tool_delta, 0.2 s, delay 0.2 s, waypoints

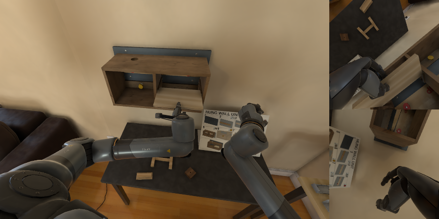R 384 388 394, 89 32 31, -27 -17 95, 24, tips 17 18 123, 26 74 125, 6 44 75, -13 40 66. L 64 421 495, 13 -10 99, 4 -99 -10, 6, tips 16 -34 123, 24 -57 123, 6 -56 123, -14 -43 56. Base. Head 23 42. Camera 884, 0 66 75, 100 0 0

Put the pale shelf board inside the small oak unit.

R500500500499501500500t500500500i500500500m500500499r500500500 L500496544499500501494t504467484i499512495m500512495r500500500 B500500500
